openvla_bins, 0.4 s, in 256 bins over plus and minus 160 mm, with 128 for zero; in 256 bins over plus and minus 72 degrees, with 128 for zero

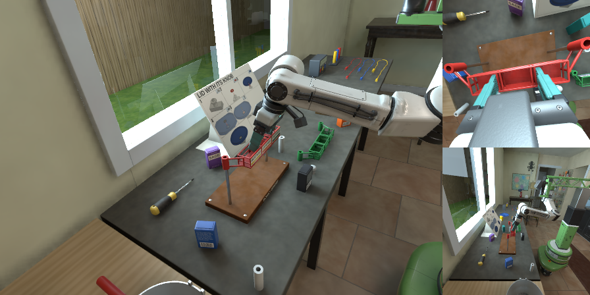R 120 -23 790, -18 71 68, 56 -49 66, 78. Base. Camera 622, -10 -83 -54

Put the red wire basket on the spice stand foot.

131 155 146 128 128 128 185 128 128 128
